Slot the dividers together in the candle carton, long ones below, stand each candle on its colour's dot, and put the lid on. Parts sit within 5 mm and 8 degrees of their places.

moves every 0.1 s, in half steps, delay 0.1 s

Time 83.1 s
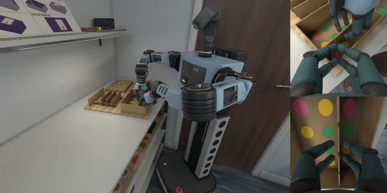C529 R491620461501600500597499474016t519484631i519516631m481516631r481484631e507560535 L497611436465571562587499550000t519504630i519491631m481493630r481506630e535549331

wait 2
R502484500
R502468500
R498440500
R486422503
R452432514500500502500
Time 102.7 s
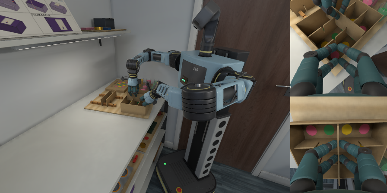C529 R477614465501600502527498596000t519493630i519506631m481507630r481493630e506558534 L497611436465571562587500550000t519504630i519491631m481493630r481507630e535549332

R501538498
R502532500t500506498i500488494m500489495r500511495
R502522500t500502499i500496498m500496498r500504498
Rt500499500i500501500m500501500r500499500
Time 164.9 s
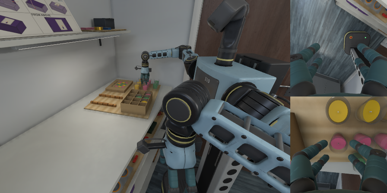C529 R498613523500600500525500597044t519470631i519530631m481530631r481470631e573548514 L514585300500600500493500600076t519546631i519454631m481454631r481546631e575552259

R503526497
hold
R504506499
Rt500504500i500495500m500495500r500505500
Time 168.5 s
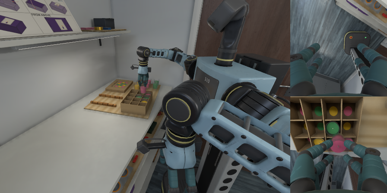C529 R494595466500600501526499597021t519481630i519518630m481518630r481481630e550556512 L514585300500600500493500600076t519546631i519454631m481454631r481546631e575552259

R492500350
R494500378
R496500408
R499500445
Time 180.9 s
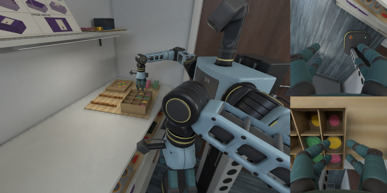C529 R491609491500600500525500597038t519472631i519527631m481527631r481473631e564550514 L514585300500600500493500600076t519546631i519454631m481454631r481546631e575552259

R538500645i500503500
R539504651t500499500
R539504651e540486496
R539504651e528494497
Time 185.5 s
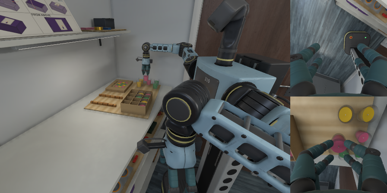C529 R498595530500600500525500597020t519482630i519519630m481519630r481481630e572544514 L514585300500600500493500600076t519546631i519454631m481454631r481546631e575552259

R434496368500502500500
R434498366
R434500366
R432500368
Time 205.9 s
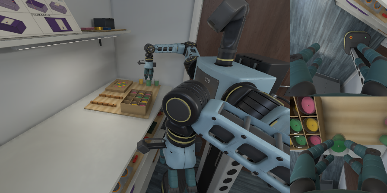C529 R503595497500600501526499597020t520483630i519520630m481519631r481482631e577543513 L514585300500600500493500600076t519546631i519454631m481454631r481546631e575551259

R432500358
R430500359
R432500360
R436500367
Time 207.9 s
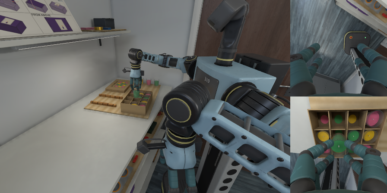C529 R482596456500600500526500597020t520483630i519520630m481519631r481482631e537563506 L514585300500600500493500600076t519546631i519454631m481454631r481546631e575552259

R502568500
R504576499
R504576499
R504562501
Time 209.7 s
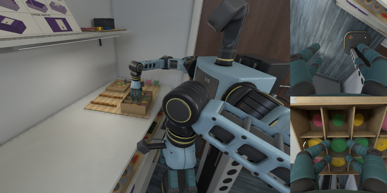C529 R483613456500600500526500597031t519476631i519524631m481523631r481477631e539566507 L514585300500600500493500600076t519546631i519454631m481454631r481546631e575552259

R519462559t500495500i500505500m500506500r500494500
R528474596t500494500i500506500m500507500
R535486625m500506500r500494500
R539496643
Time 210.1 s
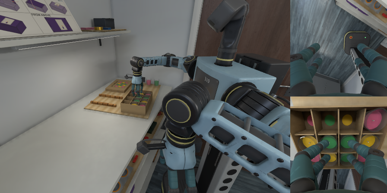C529 R485608468500600500526500597041t519471631i519528631m481529631r481472631e549560511 L514585300500600500493500600076t519546631i519454631m481454631r481546631e575552259

R541500649
R541500649
R541500649e581446505
R541500650e570456499
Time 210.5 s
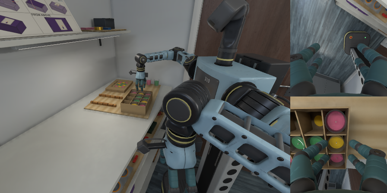C529 R491609491500600499526501597043t519470631i519530631m481530631r481470631e564549514 L514585300500600500493500600076t519546631i519454631m481454631r481546631e575552259

R541500650
R543502650
R543502650502500500500
R543502648
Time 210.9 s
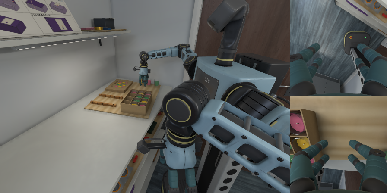C529 R497609514500600499526501597043t519470631i519530631m481530631r481470631e573544514 L514585300500600500493500600076t519546631i519454631m481454631r481546631e575552259

R541502649
R541502649
R541502649
R539502641
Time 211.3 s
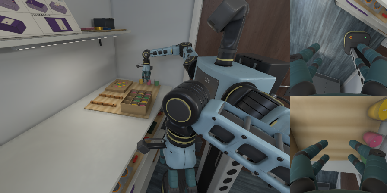C529 R502609538500600499526501597043t519470631i519530631m481530631r481470631e574543513 L514585300500600500493500600076t519546631i519454631m481454631r481546631e575552259

R538502627
R529502600
R522502571
R513500542
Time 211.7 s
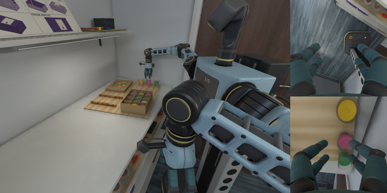C529 R507610556500600499526501597043t519470631i519530631m481530631r481470631e570545514 L514585300500600500493500600076t519546631i519454631m481454631r481546631e575552259

hold
hold
hold
hold
hold
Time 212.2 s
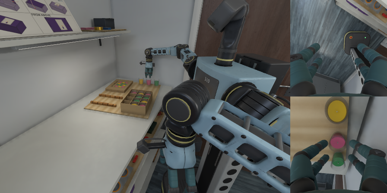C529 R507610558500600500526500597043t519470631i519530631m481530631r481470631e569546514 L514585300500600500493500600076t519546631i519454631m481454631r481546631e575552259

hold
R501498498
R501498496
hold
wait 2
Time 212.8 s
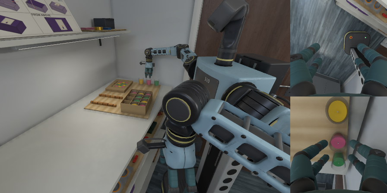C529 R507610558500600500526500597043t519470631i519530631m481530631r481470631e569546514 L514585300500600500493500600076t519546631i519454631m481454631r481546631e575552259

R501510498
R501522498
R501532498
R502534500
R501526498
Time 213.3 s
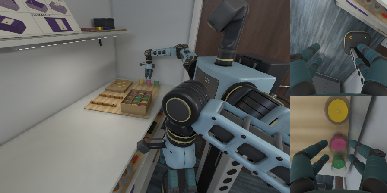C529 R507614558500600500526500597043t519470631i519530631m481530631r481470631e569547514 L514585300500600500493500600076t519546631i519454631m481454631r481546631e575552259

hold
hold
Rt500506500i500495500m500495500r500505500
hold
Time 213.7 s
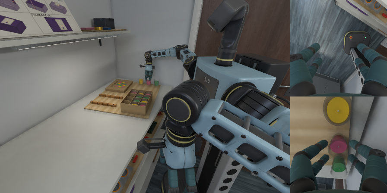C529 R507616558500600500526500597042t519471631i519529631m481529631r481471631e569547514 L514585300500600500493500600076t519546631i519454631m481454631r481546631e575552259

Rt500506500i500495500m500495500r500505500
Rt500506500i500495500m500495500r500505500
Rt500506500i500495500m500495500r500505500
Rt500501500i500495500m500499500r500505500
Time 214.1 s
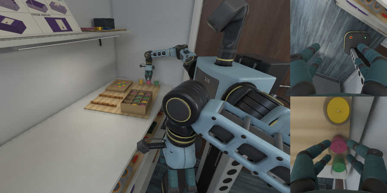C529 R507616558500600500526500597030t519478632i519524631m481525631r481476631e569547514 L514585300500600500493500600076t519546631i519454631m481454631r481546631e575552259

Rt500504499i500495499m500495499r500505499
Rt500507497i500491497m500490497r500508497
Ri500492497
Rt500507498i500492498r500509498
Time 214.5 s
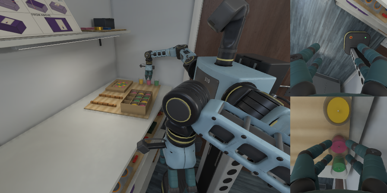C529 R507616558500600500526500597021t519482630i519519630m481520630r481480630e569547514 L514585300500600500493500600076t519546631i519454631m481454631r481546631e575552259

Rt500505499i500493498m500492498r500508498
Rt500505499i500492498m500491498r500508498
Rt500506498i500491497m500490497r500509497
Rt500507498i500489497m500488497r500511497
Ri500488496m500487496r500512496
R502498500t499508497i500487495m500486495r500513495
R502486500t499509497i500486495m500485495r500515495
R502466500t499510496i500484494m500483494r500516494
R502434500t499511496i500483493m500482493r500517493e508498500
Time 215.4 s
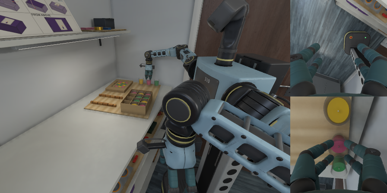C529 R507615558500600500526500597019t519483630i519519630m481520630r481481630e569547514 L514585300500600500493500600076t519546631i519454631m481454631r481546631e575552259

R503408495i500482493m500481493r500518493
R498390484t499512495i500481492m500480492r500520492
R492392467t499513494i500479491m500478491r500521491
R474420430
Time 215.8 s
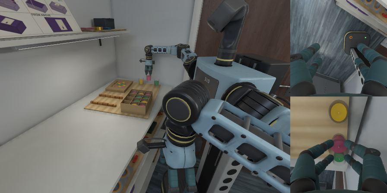C529 R507600556500600500526500597019t519483630i519519630m481520630r481481630e571545514 L514585300500600500493500600076t519546631i519454631m481454631r481546631e575552259

R459452395t499514494i500477490m500476490r500523490
R448480365
R445492351
R445498345
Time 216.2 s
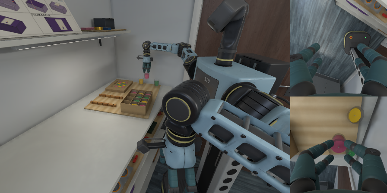C529 R500594539500600501526499597019t519483630i519519630m481520630r481481630e572544514 L514585300500600500493500600076t519546631i519454631m481454631r481546631e575552259

R445500345
R443502343
R443502343
R441502344
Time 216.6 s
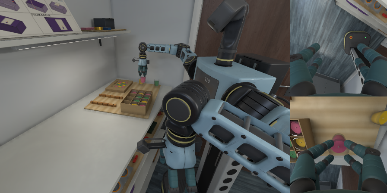C529 R491594515500600501526499597019t519483630i519519630m481520630r481481630e567547514 L514585300500600500493500600076t519546631i519454631m481454631r481546631e575552259

R441500344
R441500346
R443500345e394562479
R443500345e389560468
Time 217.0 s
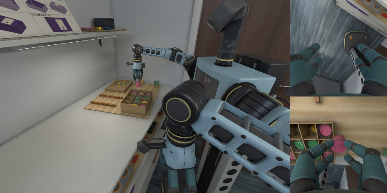C529 R482595491501600501526499597019t519483630i519519630m481520630r481481630e553556513 L514585300500600500493500600076t519546631i519454631m481454631r481546631e575552259

R443498345e382550455
R443498345e381542445
R444498347e386524438
R445498353e393504434
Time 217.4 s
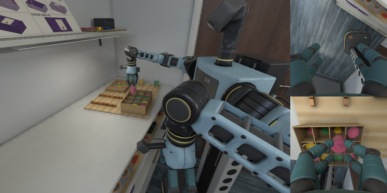C529 R473595467501600500526499597019t519483630i519519630m481520630r481481630e535563505 L514585300500600500493500600076t519546631i519454631m481454631r481546631e575552259

R450498366e406488435
R461498392e426486444
R472498420e451482461
R485498454
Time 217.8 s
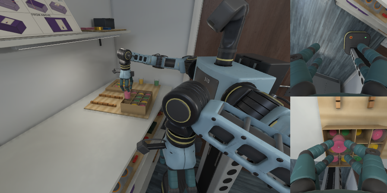C529 R466595448501600501526499597019t519483630i519519630m481520630r481481630e522562495 L514585300500600500493500600076t519546631i519454631m481454631r481546631e575552259

hold
hold
R502500500
hold
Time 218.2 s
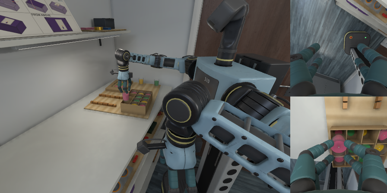C529 R465595446500600500526500597019t519483630i519519630m481520630r481481630e520560494 L514585300500600500493500600076t519546631i519454631m481454631r481546631e575552259

hold
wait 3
R503498503
hold
hold
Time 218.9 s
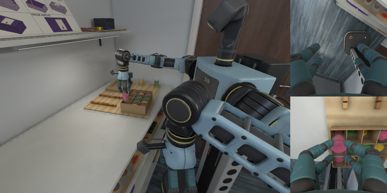C529 R465595446500600500526500597019t519483630i519519630m481520630r481481630e521560494 L514585300500600500493500600076t519546631i519454631m481454631r481546631e575552259

hold
hold
R502512500
R500530498
R500552500
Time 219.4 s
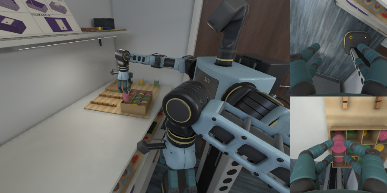C529 R465596446500600500526500597019t519483630i519519630m481520630r481481630e521561494 L514585300500600500493500600076t519546631i519454631m481454631r481546631e575552259

R500568500
R502574501
R502572501
R504558501
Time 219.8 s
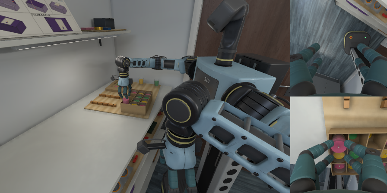C529 R465607446500600500526500597019t519483630i519519630m481520630r481481630e522565495 L514585300500600500493500600076t519546631i519454631m481454631r481546631e575552259

R502546501i500478490
R502528500t499509497i500484494m500482494r500517494
Rt499500500i500495499m500494499r500505499
Rt499494501i500504501m500502500r500496501
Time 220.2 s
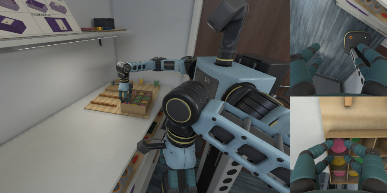C529 R465613446500600500526500597019t519483630i519519630m481520631r481481630e523566495 L514585300500600500493500600076t519546631i519454631m481454631r481546631e575552259

Rt499493501i500505501m500504500r500495500
Rt499493501i500506501r500495500
Rt500497501
Rt500497501i500502501r500497501
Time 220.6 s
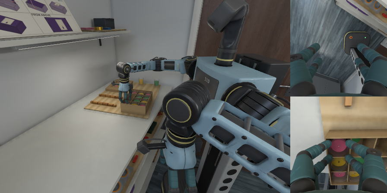C529 R465613446500600500526500597030t518477631i519523631m481523631r481477630e523566495 L514585300500600500493500600076t519546631i519454631m481454631r481546631e575552259

Ri500501500
Ri500499500
Ri500499500
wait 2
R502486500r500497501
R503472505t500497501
R508466533t500497500
R517468568t500494500i500506500m500505501r500495500
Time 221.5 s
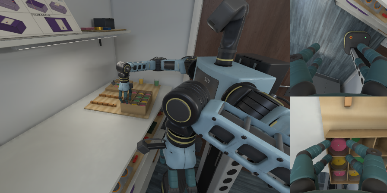C529 R465611446500600500526500597032t518475632i519523631m481524631r481475632e523565495 L514585300500600500493500600076t519546631i519454631m481454631r481546631e575552259

R526478605i500507499m500506500r500495499
R533490632
R534498646i500503500
R536500652
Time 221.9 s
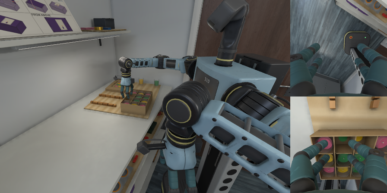C529 R468608461500600500526500597043t518470632i519529631m481529631r481470631e534562504 L514585300500600500493500600076t519546631i519454631m481454631r481546631e575552259

R536502652
R536500654
R536502654
R536500654
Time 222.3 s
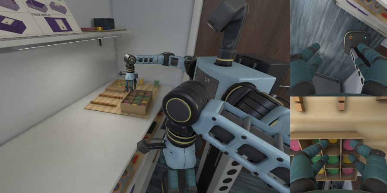C529 R473609485500600499526500597044t518470632i519530631m481530631r481470631e546559510 L514585300500600500493500600076t519546631i519454631m481454631r481546631e575552259

R536502652
R538502651
R538502651
R538500653
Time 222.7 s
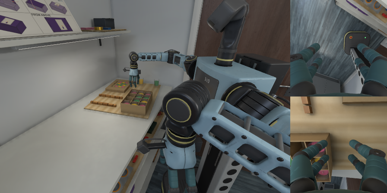C529 R477609509500600499526501597044t518470632i519530631m481530631r481470631e555556513 L514585300500600500493500600076t519546631i519454631m481454631r481546631e575552259

R538500653
R536500652
R536502652
R535502650
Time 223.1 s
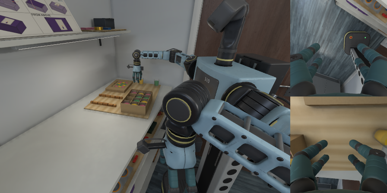C529 R482609533500600499526501597044t518470632i519530631m481530631r481470631e556555513 L514585300500600500493500600076t519546631i519454631m481454631r481546631e575552259

R533502642
R530502631
R526502603
R520502573
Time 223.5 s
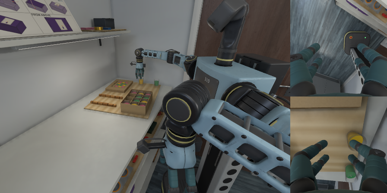C529 R487610556500600499526501597044t518470632i519530631m481530631r481470631e548558511 L514585300500600500493500600076t519546631i519454631m481454631r481546631e575552259

R512500540
hold
hold
hold
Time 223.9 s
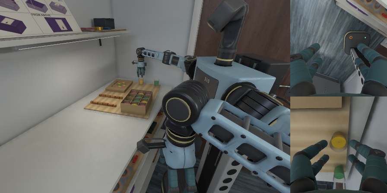C529 R489610563500600499526501597044t518470632i519530631m481530631r481470631e543558509 L514585300500600500493500600076t519546631i519454631m481454631r481546631e575552259

hold
hold
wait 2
R501498496
hold
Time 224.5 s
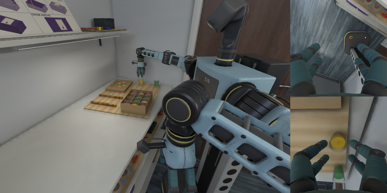C529 R488610563500600500526500597044t518470632i519530631m481530631r481470631e543558509 L514585300500600500493500600076t519546631i519454631m481454631r481546631e575552259

hold
hold
R503510497
R503522497
